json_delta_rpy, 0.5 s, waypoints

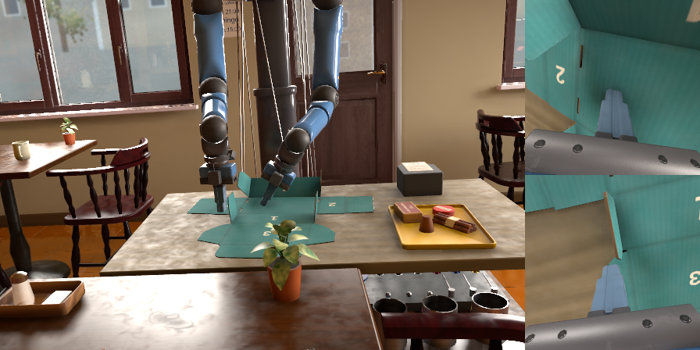R 600 -141 58, 0 0 -100, 14 99 0, 0. L 439 -31 15, -6 -51 -86, 12 85 -51, 0. Base. Camera 1863 85 484, -96 -8 -26, -6 100 -7

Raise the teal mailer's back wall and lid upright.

{"right": {"position": {"x": 3.9, "y": 11.6, "z": -1.8}, "rotation": {"roll": 0.1, "pitch": -0.3, "yaw": -0.3}, "grip": 0.01}, "left": {"position": {"x": -2.3, "y": 0.2, "z": -12.8}, "rotation": {"roll": 0.8, "pitch": 0.5, "yaw": -0.3}}, "base": {"forward": -0.1, "left": 0.0, "turn_left": 0.0}}
